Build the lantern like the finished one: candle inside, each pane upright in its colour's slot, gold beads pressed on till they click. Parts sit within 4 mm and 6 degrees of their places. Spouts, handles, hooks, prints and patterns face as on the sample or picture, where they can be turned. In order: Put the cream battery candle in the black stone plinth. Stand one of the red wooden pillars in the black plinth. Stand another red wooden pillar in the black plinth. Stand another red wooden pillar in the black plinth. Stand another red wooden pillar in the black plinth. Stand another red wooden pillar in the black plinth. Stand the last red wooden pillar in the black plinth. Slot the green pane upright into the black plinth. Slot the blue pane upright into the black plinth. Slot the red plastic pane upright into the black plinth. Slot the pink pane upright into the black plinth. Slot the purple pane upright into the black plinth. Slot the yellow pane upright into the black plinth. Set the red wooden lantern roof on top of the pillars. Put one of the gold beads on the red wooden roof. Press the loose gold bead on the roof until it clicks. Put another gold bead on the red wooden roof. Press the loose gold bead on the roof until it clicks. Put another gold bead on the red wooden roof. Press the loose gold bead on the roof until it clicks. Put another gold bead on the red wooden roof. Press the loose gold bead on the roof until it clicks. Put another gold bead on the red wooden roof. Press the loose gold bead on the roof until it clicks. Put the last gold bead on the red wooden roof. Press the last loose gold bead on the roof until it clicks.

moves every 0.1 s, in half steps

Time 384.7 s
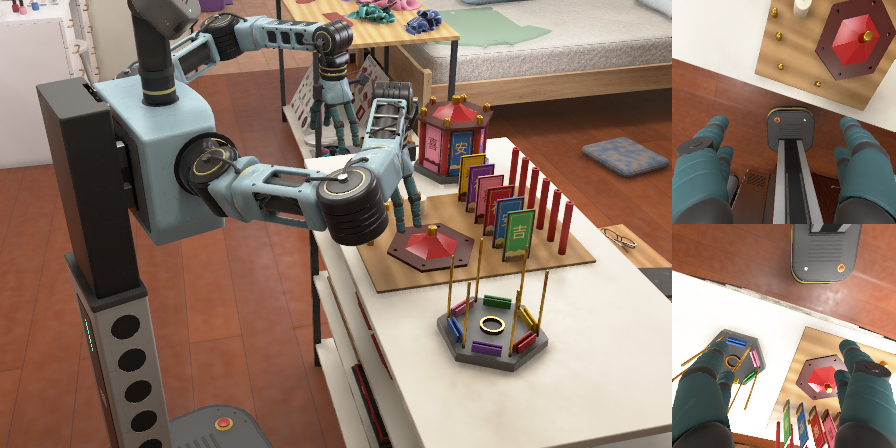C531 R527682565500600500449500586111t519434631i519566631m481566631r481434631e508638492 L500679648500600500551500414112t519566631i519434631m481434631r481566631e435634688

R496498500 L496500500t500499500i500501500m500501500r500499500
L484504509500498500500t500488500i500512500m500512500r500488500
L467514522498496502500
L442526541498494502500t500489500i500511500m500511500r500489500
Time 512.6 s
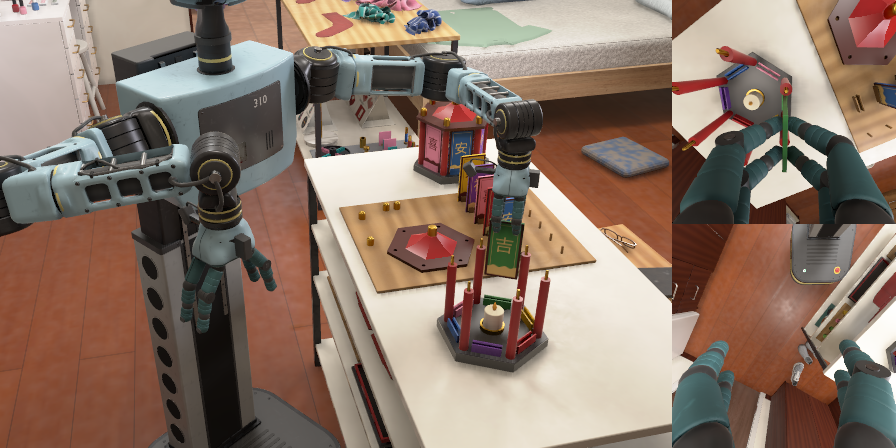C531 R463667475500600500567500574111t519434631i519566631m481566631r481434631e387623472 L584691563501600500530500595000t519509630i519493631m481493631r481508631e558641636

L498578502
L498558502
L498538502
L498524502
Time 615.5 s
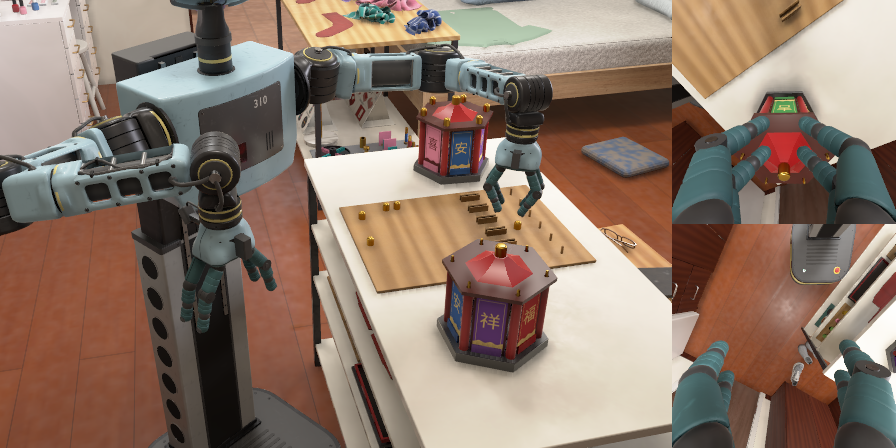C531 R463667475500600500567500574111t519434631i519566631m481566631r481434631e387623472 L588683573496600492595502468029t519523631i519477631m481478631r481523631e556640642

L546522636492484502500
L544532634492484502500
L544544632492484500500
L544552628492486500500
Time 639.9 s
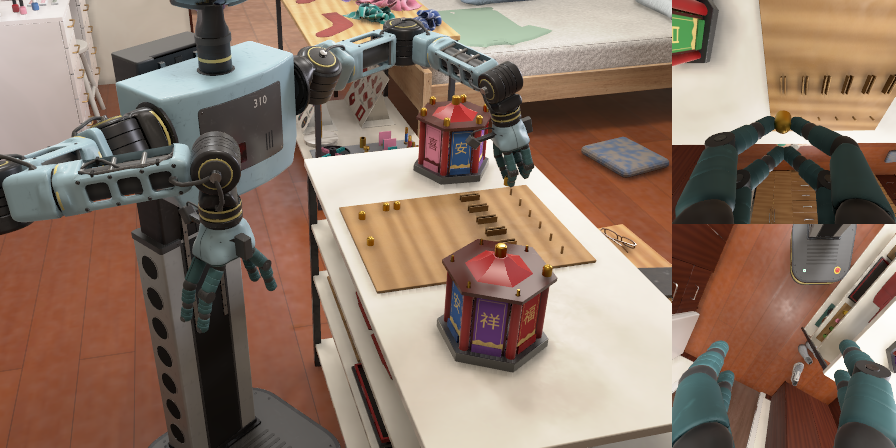C531 R463667475500600500567500574111t519434631i519566631m481566631r481434631e387622472 L597687609526596505482499598012t518513630i519485631m481495630r481505630e539633671

L479464355500534500500
L477468355500536500500e566534407
L477472353500536500500e561524399
L477478353500536500500e555522391
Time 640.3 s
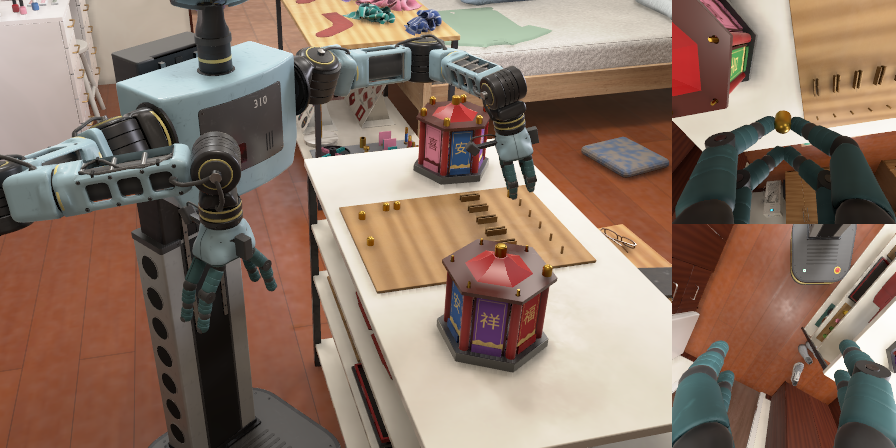C531 R463667475500600500567500574111t519434631i519566631m481566631r481434631e387623472 L595683585526597500502499600012t518513630i519485631m481495630r481505630e550639657

L479482353500536500500
L479490353498536500500
L479494351498536498500
L477498351498536498500
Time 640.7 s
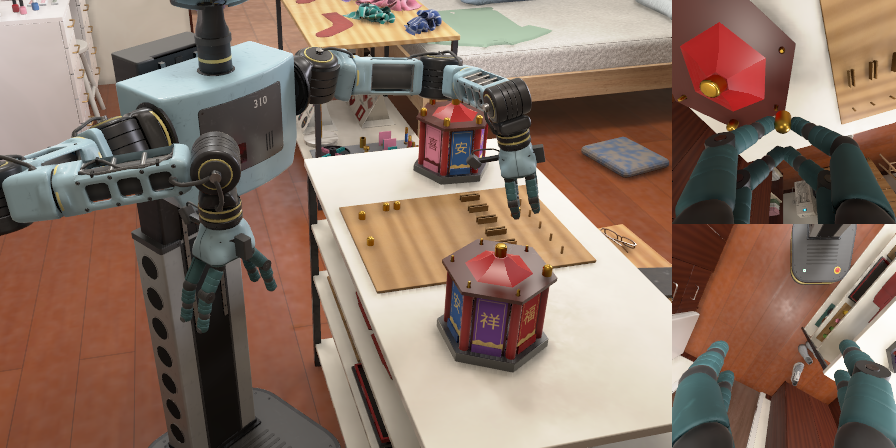C531 R463667475500600500567500574111t519434631i519566631m481566631r481434631e387623472 L592681561525597496521499598012t518513630i519485631m481495630r481505630e557642639

L477500351498536498500
L479502353498536500500
L479510355498534500500
L479518361498532498500
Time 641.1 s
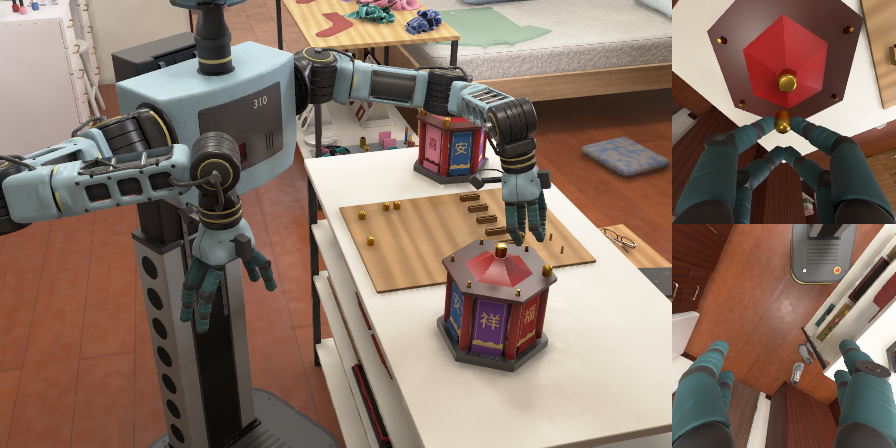C531 R463667475500600500567500574111t519434631i519566631m481566631r481434631e387623472 L589682538523597491540499592012t518513630i519485631m481495630r481505630e559644618

L482528381498522498500
L486538407
L491538440
L497534470
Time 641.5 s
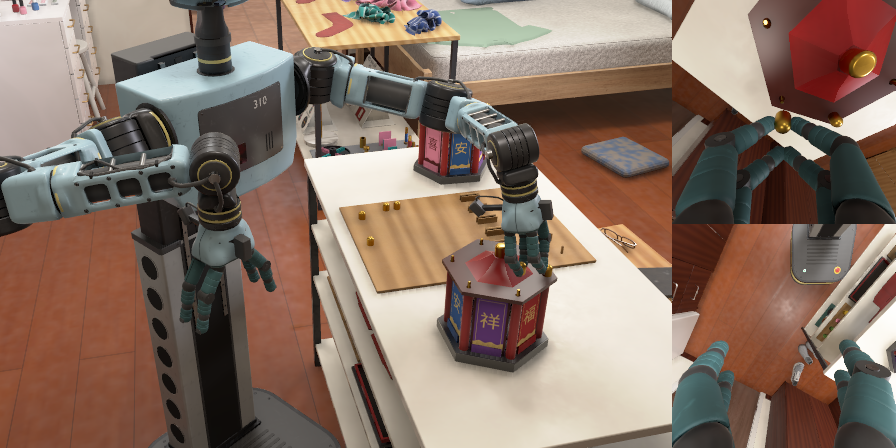C531 R463667475500600500567500574111t519434631i519566631m481566631r481434631e387623472 L587687522523597489546499589012t518513630i519485631m481495630r481505630e556645603

L500524490
L500516500
hold
hold
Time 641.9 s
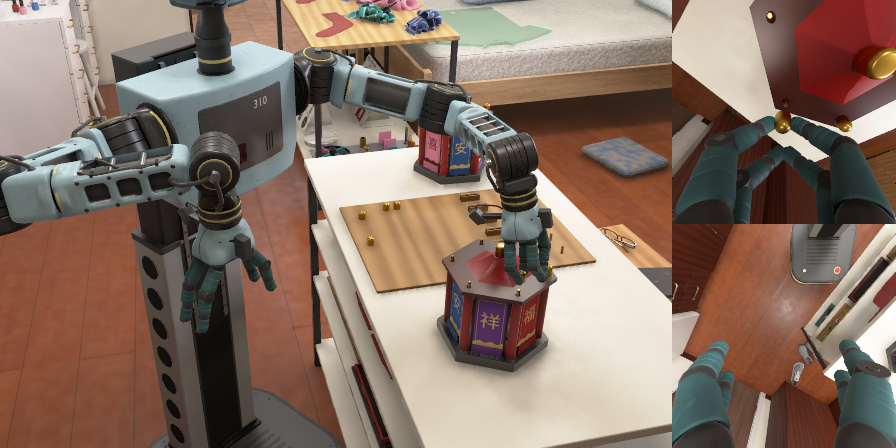C531 R463667475500600500567500574111t519434631i519566631m481566631r481434631e387623472 L587690522523597488546500589012t518513630i519485631m481495630r481505630e555646602

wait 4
L500500504i500527486
L500500506
hold
hold
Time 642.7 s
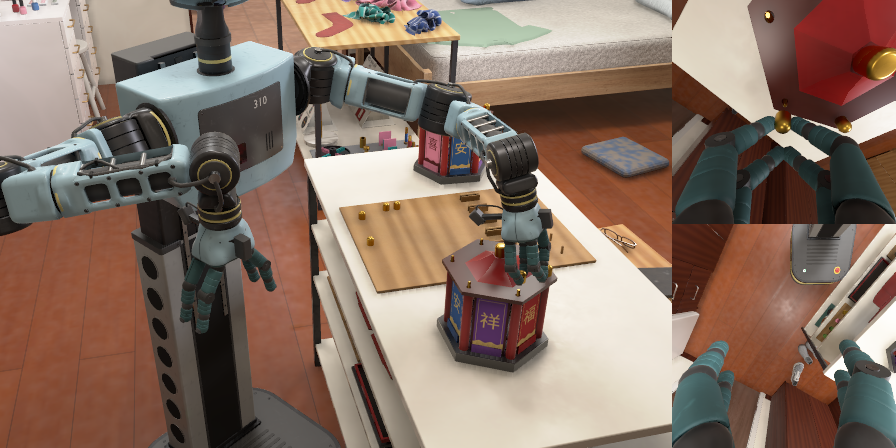C531 R463667475500600500567500574111t519434631i519566631m481566631r481434631e387623472 L587690522523597488546500589012t518513630i519485631m481495630r481505630e555646603

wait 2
L498500504
L498506506
L498510506
L498512506
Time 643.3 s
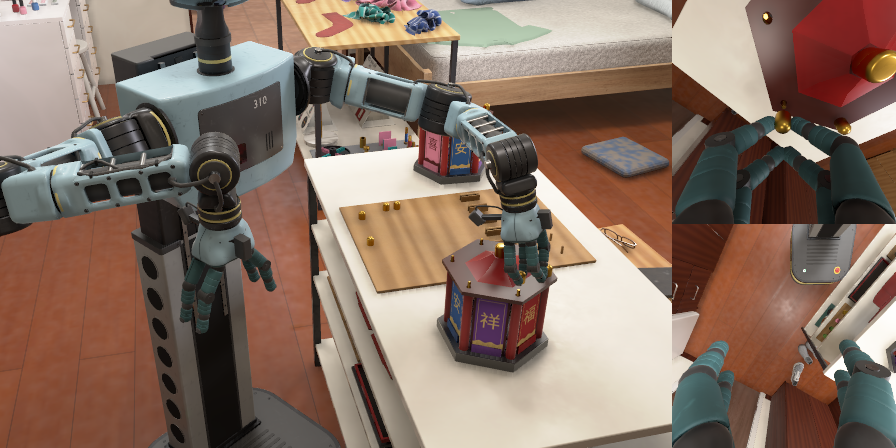C531 R463667475500600500567500574111t519434631i519566631m481566631r481434631e387623472 L587691522523597488546500589012t518513630i519485631m481495630r481505630e556647603

L500512504
L500514504
L500514504
L498514504
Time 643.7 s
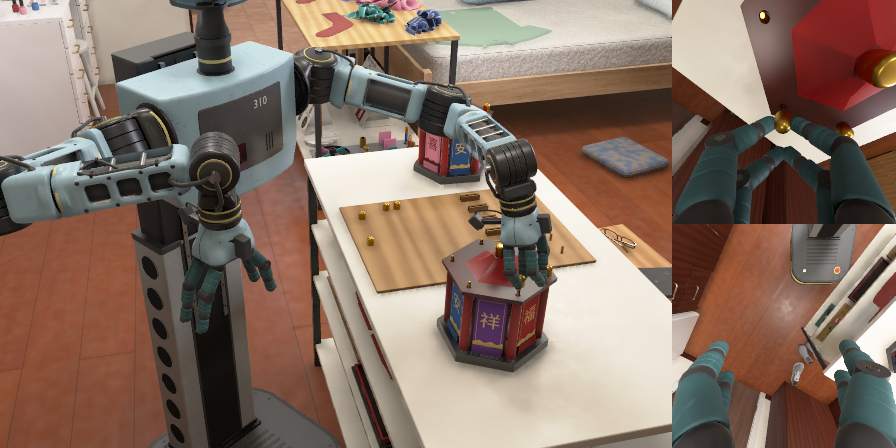C531 R463667475500600500567500574111t519434631i519566631m481566631r481434631e387623472 L587693523523597488546500589012t518513630i519485631m481495630r481505630e555648603

L498514502
L498514502
L498514502
L500514502
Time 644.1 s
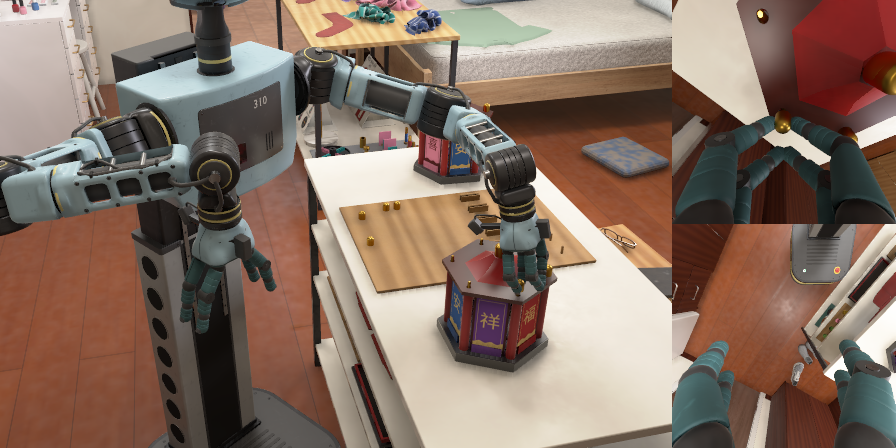C531 R463667475500600500567500574111t519434631i519566631m481566631r481434631e387623472 L587696523523597488546500589012t518513630i519485631m481495630r481505630e555649604

L500512502
hold
hold
L498500504
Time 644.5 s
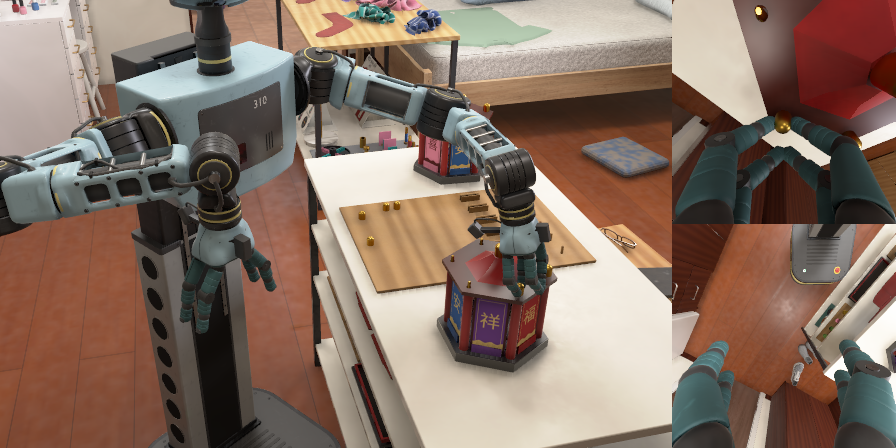C531 R463667475500600500567500574111t519434631i519566631m481566631r481434631e387623472 L587697523523597488546500589012t518513630i519485631m481495630r481505630e555649604

hold
Lt500487495
hold
Lt500493497i500514494m500511494r500489494
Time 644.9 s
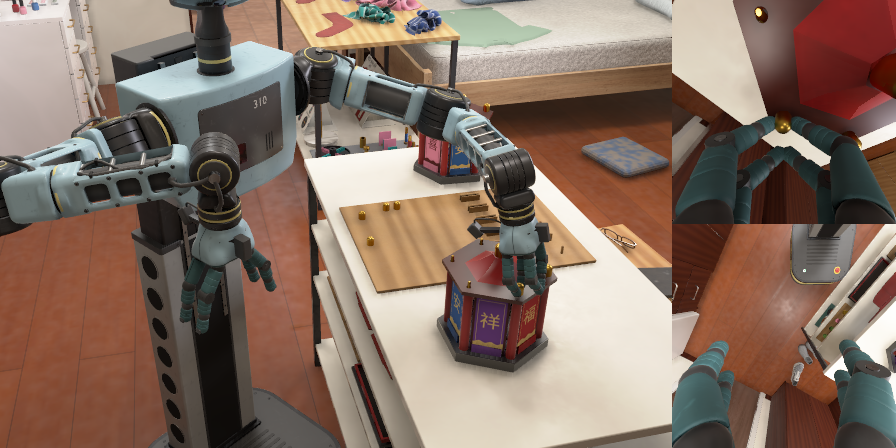C531 R463667475500600500567500574111t519434631i519566631m481566631r481434631e387623472 L587697523523597488546500589012t518513631i519485631m481495630r481505630e555649604

L500498504t500499500i500499500m500499500r500499500
L500496504t500502500i500497500m500498500r500502500
L500492502t500504500i500496500m500496500r500504500
L498486502t500507500i500495500m500490500r500511500
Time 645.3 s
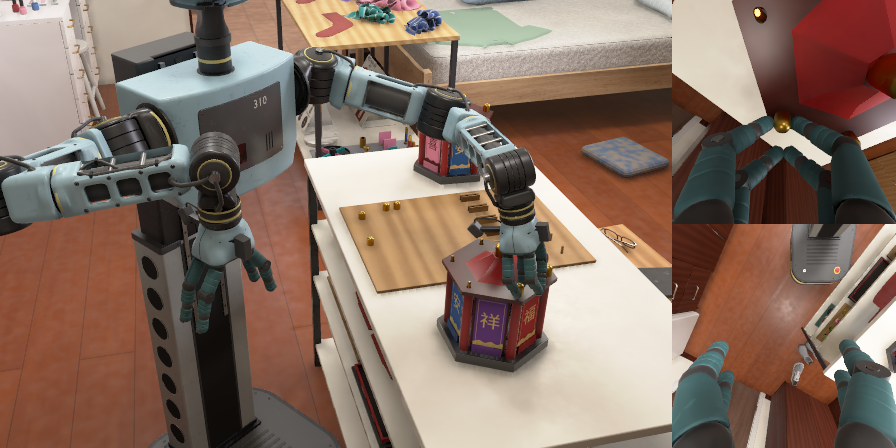C531 R463667475500600500567500574111t519434631i519566631m481566631r481434631e387623472 L587697523523597488546500589017t518515631i519482631m481492631r481507631e555649604

L498476502i500495500m500490500r500511500
L498472502t500502500i500499500m500491500
L500470502i500502500
L500476502
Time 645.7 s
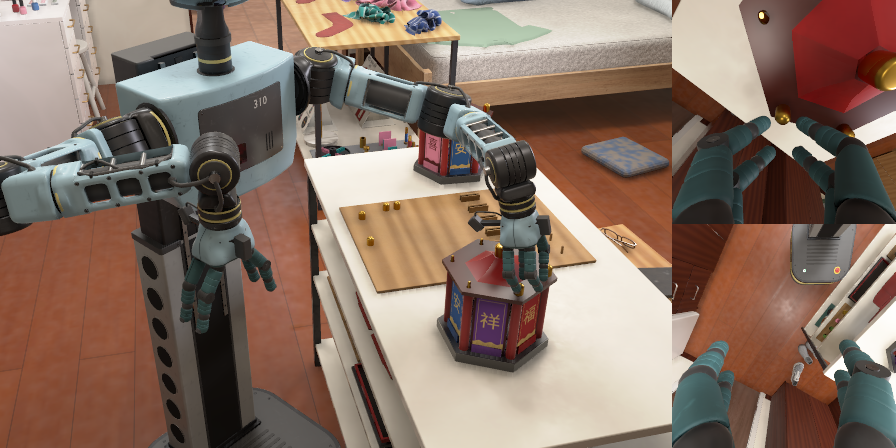C531 R463667475500600500567500574111t519434631i519566631m481566631r481434631e387623472 L587693523523597488546500589025t518520631i519479631m481482631r481518631e556648604

L498484502r500501500
hold
L498496502
hold
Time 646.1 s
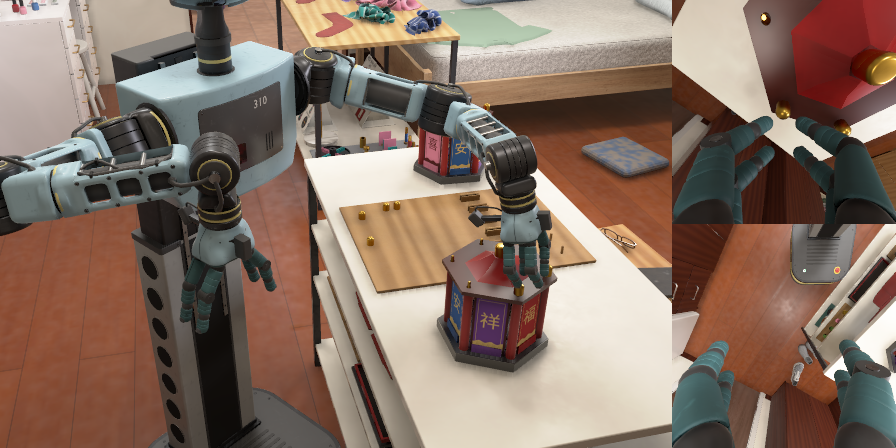C531 R463667475500600500567500574111t519434631i519566631m481566631r481434631e387623472 L587691523523597488546500589022t518519631i519481631m481481631r481518631e556647603

hold
L500500502504500506500t500495500i500505500m500504500r500496500
L502502500507500512500
L500502500507500514500i500505500
L500504500505500512500t500495500i500505500m500504500r500496500
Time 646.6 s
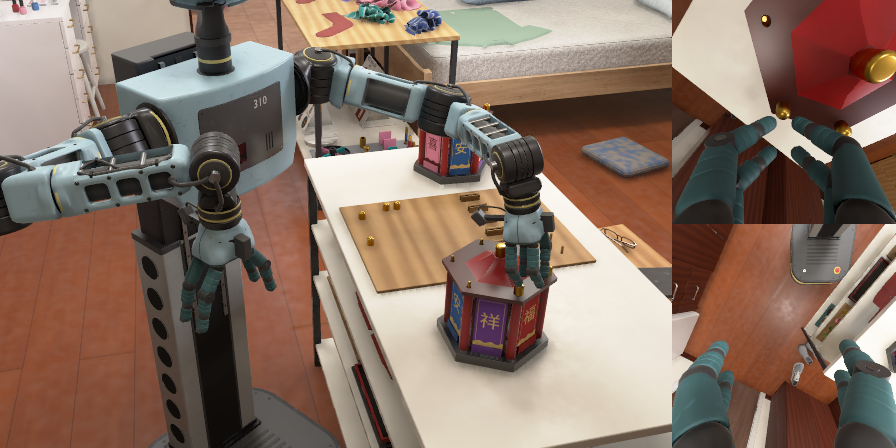C531 R463667475500600500567500574111t519434631i519566631m481566631r481434631e387623472 L587692523519598491546499589014t518515631i519485631m481485631r481515631e555646601

L498504500t500495500i500505500m500504500r500496500
L500506502t500495500i500505500r500496500
L500506504t500495500i500505500m500504500r500496500
L500506504t500495500i500505500m500504500r500496500
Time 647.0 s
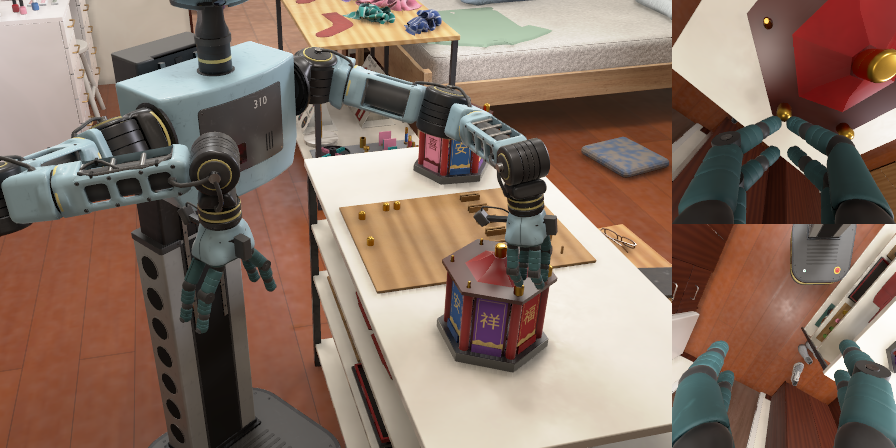C531 R463667475500600500567500574111t519434631i519566631m481566631r481434631e387623472 L587693522516598492546500589003t518509631i519490631m481488631r481511631e554646600

L500510502t500495500i500505500m500504500r500496500
L500514502i500504500m500504500r500496500
L500518502m500504501r500496501
L500524502t500499499i500501499m500504500r500496500
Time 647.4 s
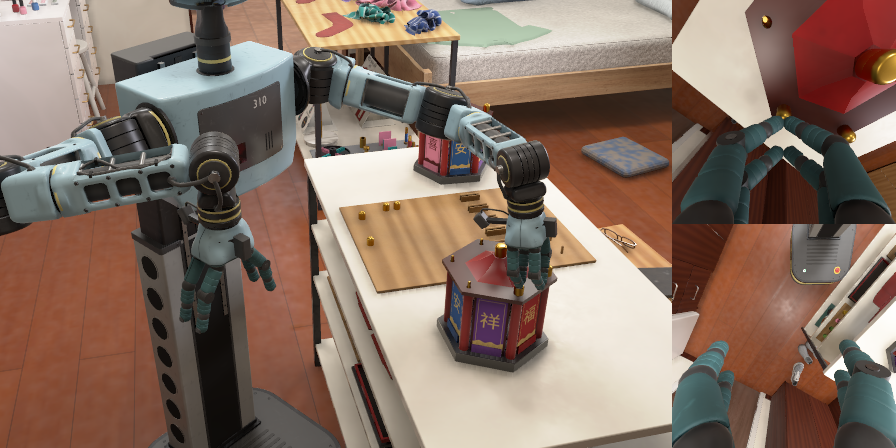C531 R463667475500600500567500574111t519434631i519566631m481566631r481434631e387623472 L587694522516598492546500589000t518507632i519492632m481492631r481507631e554647600

L500528500t500493497i500511495m500507497r500493497
L502530500m500507496r500493496
hold
L504528500
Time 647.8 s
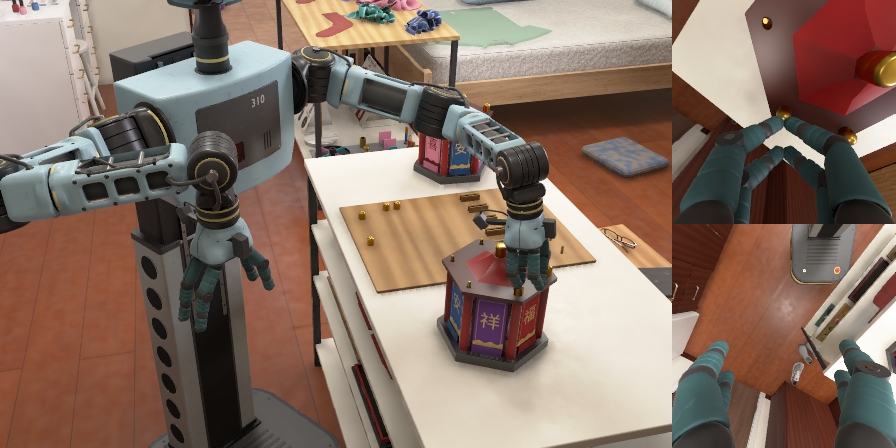C531 R462667475500600500567500574111t519434631i519566631m481566631r481434631e387622472 L587694522515598492546500589000t518507631i519492631m481494631r481506631e554647599

hold
hold
L502504502t501494498i500508497m500504498r500496498
L502476504500502498500t501502499i500499498m500496499r500504499
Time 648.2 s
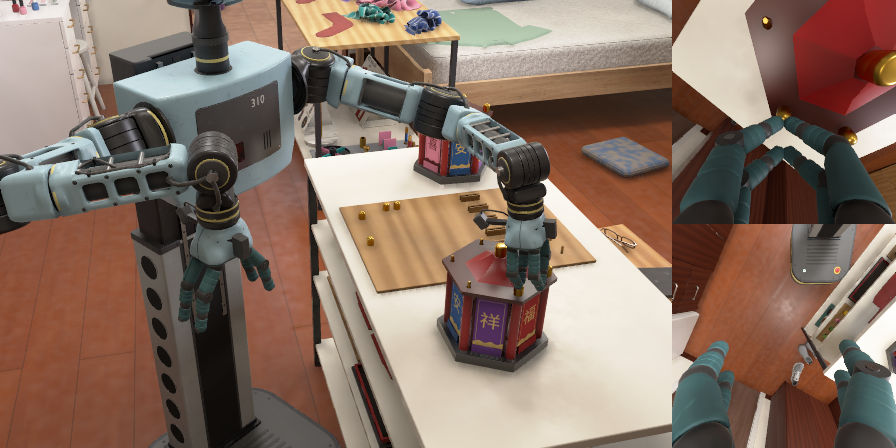C531 R462667475500600500567500574111t519434631i519566631m481566631r481434631e387623472 L587694522515599492546500589000t518507631i519492631m481494630r481506630e554647598

L495442516500514496500t501511500i500489500m500487501r500513501
L484410537498530494500t500515500i500486500m500485501r500515501
L465406570496542494500i500487501r500513501
L453424598496548494500
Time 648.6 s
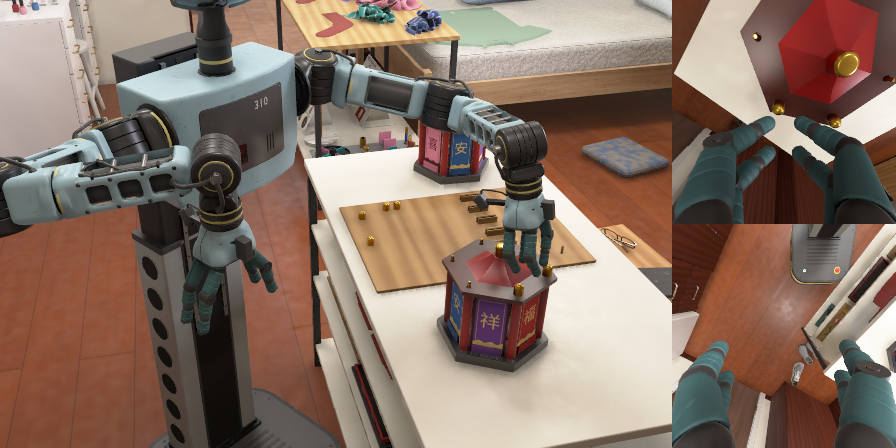C531 R463667474500600500567500574111t519434631i519566631m481566631r481434631e387623472 L585684526516598490557499582022t519520631i519481631m481481631r481519631e557644605

L447452617496550496500e518492637
L444476625496550496500e509492642
L442496629496550498500
L440512629498550498500
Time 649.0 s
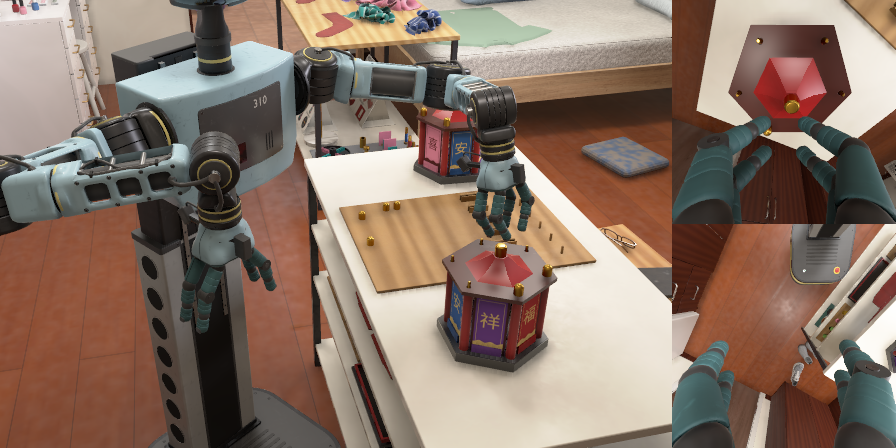C531 R463667475500600500567500574111t519434631i519566631m481566631r481434631e387623472 L577678544516597482577500564028t519522631i519478631m481478631r481522631e559643628

L440526629498552498500
L440538625496552498500
L444554621496552500500
L445564617496550500500
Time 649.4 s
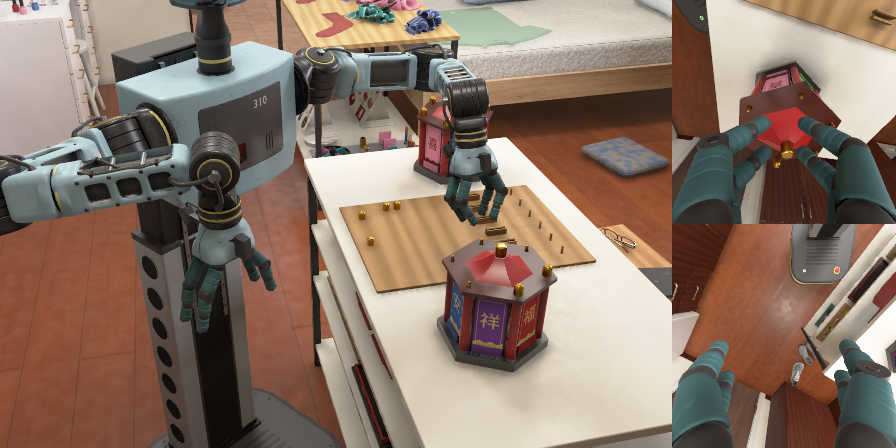C531 R463667475500600500567500574111t519434631i519566631m481566631r481434631e387623472 L568684564512596476591499541028t519522631i519478631m481478631r481522631e552641652

L449574611496550500500
L451582604496550500500
L453588598494552500500
L454592596494552500500
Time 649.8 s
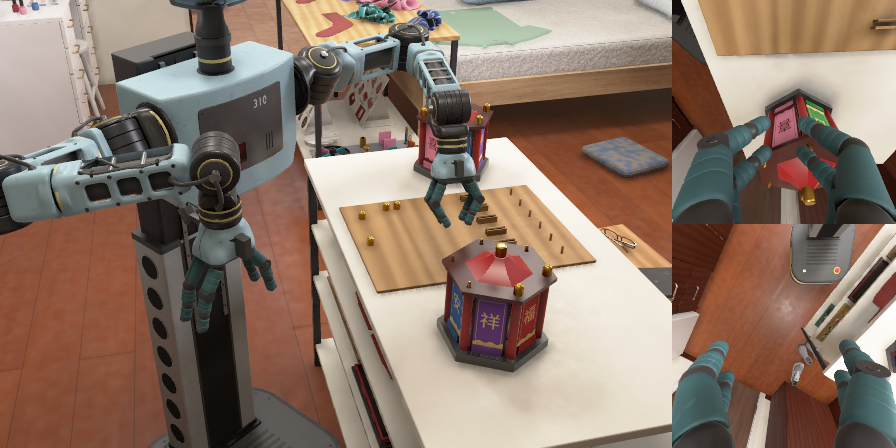C531 R463667475500600500567500574111t519434631i519566631m481566631r481434631e387623472 L560696580505596471599499514028t519522631i519478631m481478631r481522631e540635670

L456596594494550500500
L458598592494550500500
L458596590494548500500
L462594586494548500500
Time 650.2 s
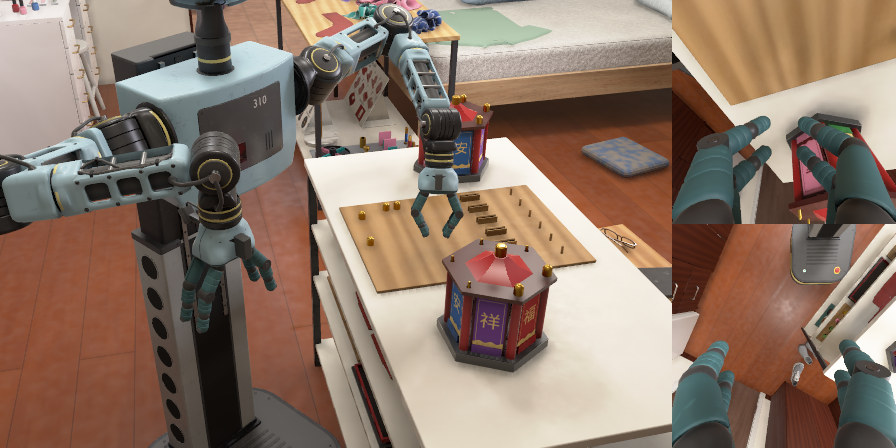C531 R463667475500600500567500574111t519434631i519566631m481566631r481434631e387623472 L554710593497595467599500490028t519522631i519478631m481478631r481522631e531628677

L466582576496542500500
L471568563498536500500e490500506
L478548547498526500500
L485532531498518500500
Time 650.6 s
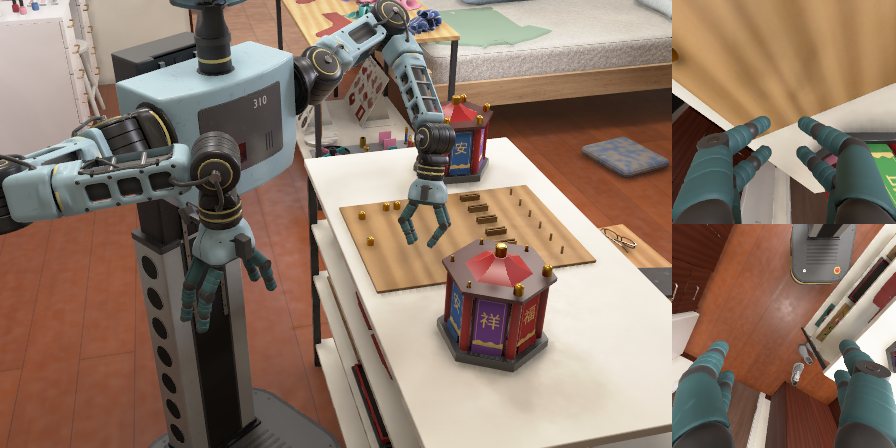C531 R463667475500600500567500574111t519434631i519566631m481566631r481434631e387623472 L548724605489594467594499466028t519522631i519478631m481478631r481522631e529626679

L491518518
L494510510500506500500
hold
hold
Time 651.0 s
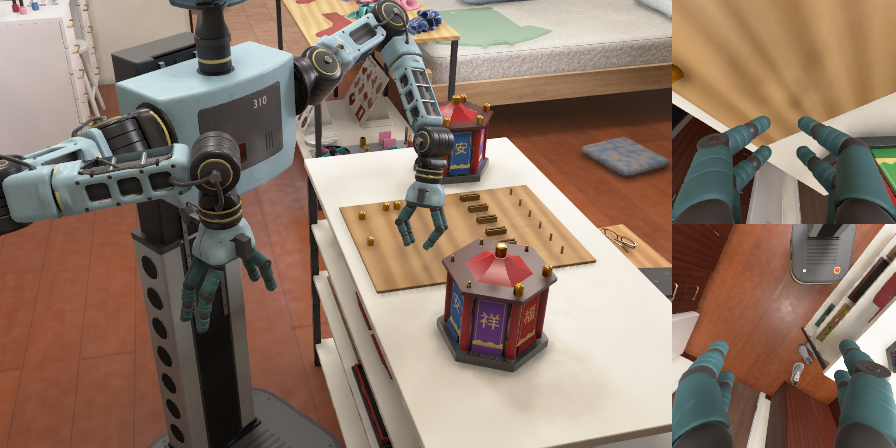C531 R463667475500600500567500574111t519434631i519566631m481566631r481434631e387623472 L547726607487593467593499462028t519522631i519478631m481478631r481522631e529626679

L498500502
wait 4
L498500498
hold
hold
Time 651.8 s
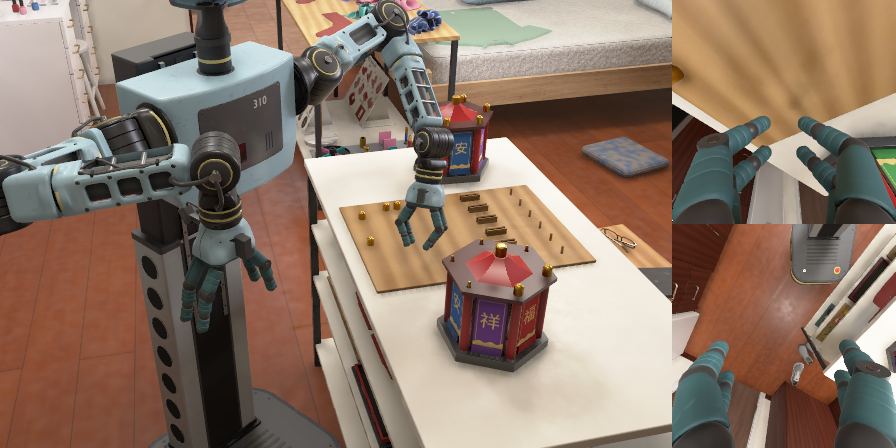C531 R463667475500600500567500574111t519434631i519566631m481566631r481434631e387623472 L547727607487593467592499462028t519522631i519478631m481478631r481522631e529627679

L498498500
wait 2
B500498504
B499492517
B498484534
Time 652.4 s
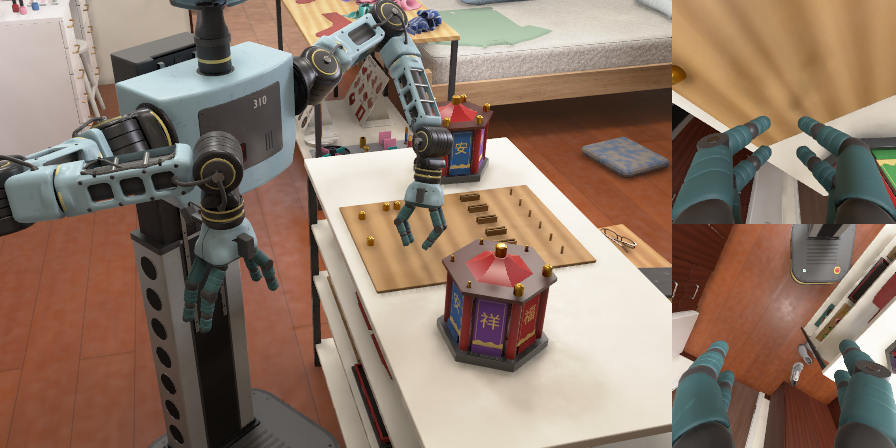C531 R465667475500600500566500575111t519434631i519566631m481566631r481434631e388623470 L546727608487593466593500464028t519522631i519478631m481478631r481522631e527627680

B498476550
B498471561
B498469566
B497469565
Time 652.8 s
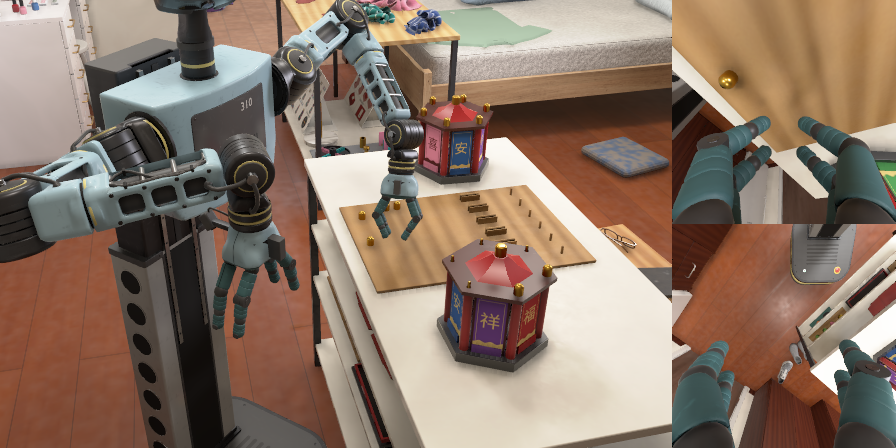C531 R473667473500600500554500584111t519434631i519566631m481566631r481434631e401623456 L535726617492593465597499477028t519522631i519478631m481478631r481522631e502627685

B497472558
B498479546
B499487529
B500495512
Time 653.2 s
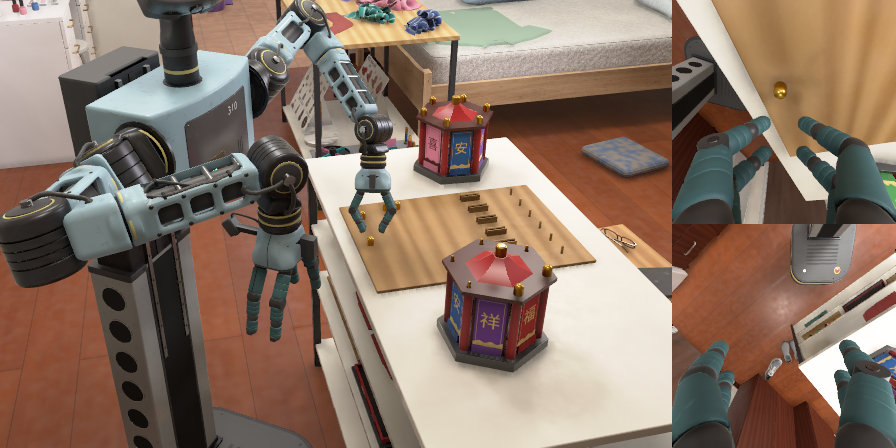C531 R484667472500600500540500592111t519434631i519566631m481566631r481434631e414623445 L521726624498593465600499494028t519522631i519478631m481478631r481522631e481627687

hold
hold
hold
hold
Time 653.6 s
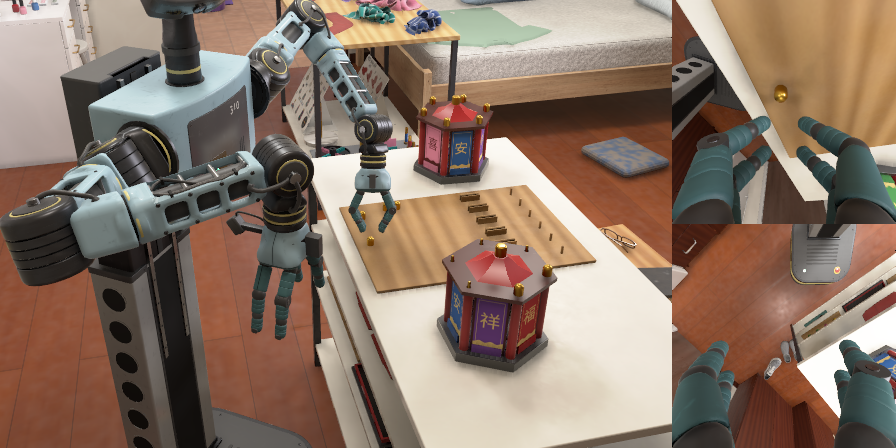C531 R485667473500600500540500592111t519434631i519566631m481566631r481434631e414623445 L522727625498593464600500494028t519522631i519478631m481478631r481522631e481627687

hold
hold
hold
hold
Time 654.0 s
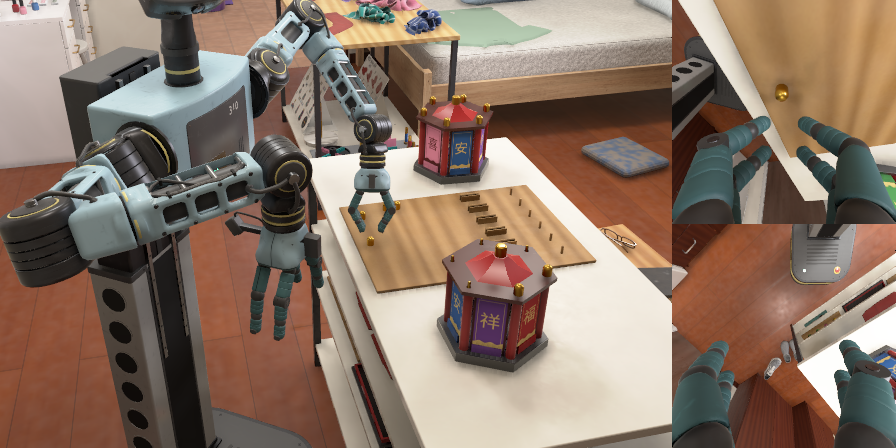C531 R485667472500600500540500592111t519434631i519566631m481566631r481434631e414623445 L522726625498593464600499494028t519522631i519478631m481478631r481522631e481627687

L494520508
L493540512500498500500
L493554512
L494554508
